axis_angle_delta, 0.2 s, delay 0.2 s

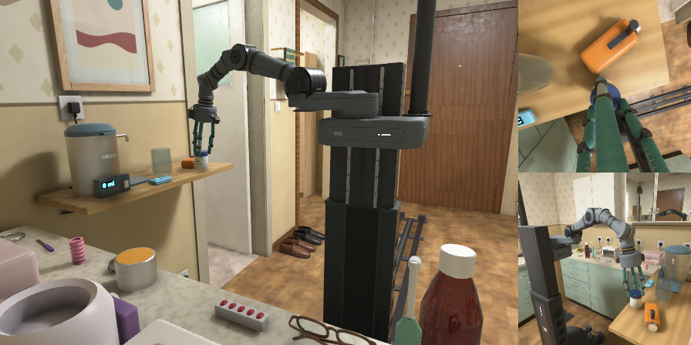R 6 -683 168, -2 -21 -98, -90 -42 10, 58. Camera 1109 259 378, -84 -49 -22, -50 87 -2

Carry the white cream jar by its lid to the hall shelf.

position: 0.1 0.0 -1.0; rotation: -0.86 0.43 0.28 0.1; gripper: 4.3
